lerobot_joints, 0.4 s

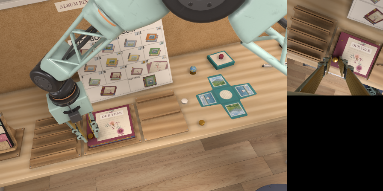R joints 29 51 80 0 50 49, 835 -441 53, -1 0 -100, -98 -22 1, 31. Torso joints 71. Base. Camera 634 46 778, -5 -65 -76, -98 19 -11
{"j1.pos": 28.6, "j2.pos": 51.1, "j3.pos": 79.5, "j4.pos": -0.3, "j5.pos": 49.7, "j6.pos": 48.9, "grip.pos": 18, "t1.pos": 71.0, "forward.pos": 0.0, "left.pos": 0.0, "turn_left.pos": 0.0}

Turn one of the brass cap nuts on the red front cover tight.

{"j1.pos": 28.6, "j2.pos": 51.0, "j3.pos": 79.9, "j4.pos": -0.5, "j5.pos": 49.2, "j6.pos": 10.5, "grip.pos": 18, "t1.pos": 71.0, "forward.pos": 0.1, "left.pos": 0.0, "turn_left.pos": 0.0}
